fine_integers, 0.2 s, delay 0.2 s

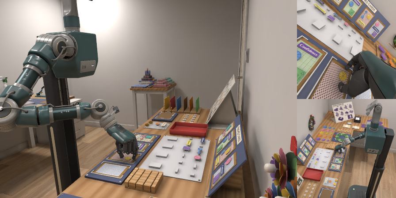R 399 -201 17, 2 0 -100, 100 -5 3, 24, tips 15 19 124, 15 73 125, 6 44 73, -10 42 61, -21 39 56. Base. Camera 740 -919 420, -31 93 -21, 95 31 -4
39879,-20080,1694,22652,21482,247,2374,1505,1933,12389,1538,7261,12491,601,4354,7271,-954,4150,6131,-2110,3864,5617,0,0,0

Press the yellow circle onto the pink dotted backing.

38412,-20139,2649,22999,21920,-606,2203,1515,2164,12428,1532,7325,12517,591,4370,7330,-979,4149,6468,-2050,3868,5806,-2,-3,0
